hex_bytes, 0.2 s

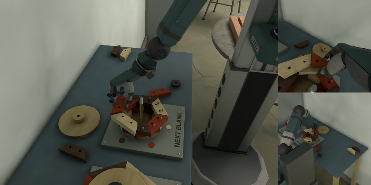R -73 527 535, -8 95 -31, -98 -3 18, 16, tips 17 26 124, 16 69 125, 7 45 63. Base. Camera 631, -1 66 75, 100 1 0

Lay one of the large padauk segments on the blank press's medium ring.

7E67F68647CC81A7E8FC2800800800800800800800800800800800800
